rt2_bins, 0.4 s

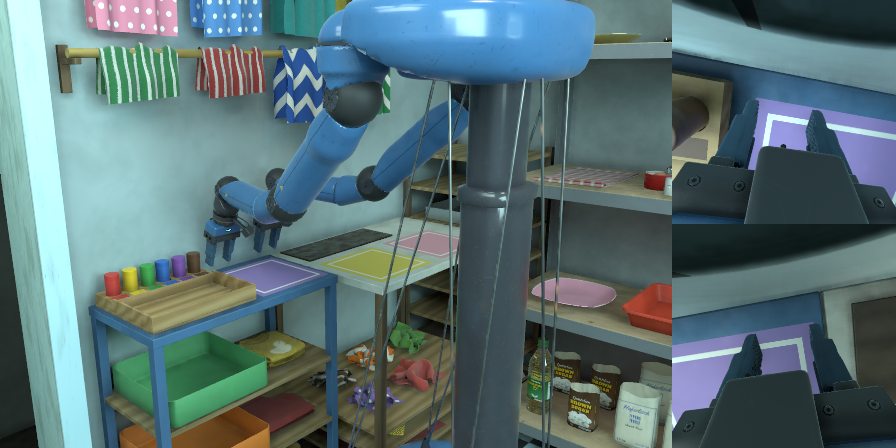R 718 -90 780, 31 0 -95, 0 -100 0, 51. L 719 90 780, 31 0 -95, 0 -100 0, 51. Base. Camera -748 1151 1323, 66 -71 -24, -73 -68 -1

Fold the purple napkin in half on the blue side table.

0 129 128 122 128 128 128 117 129 127 122 128 128 128 117 128 128 128
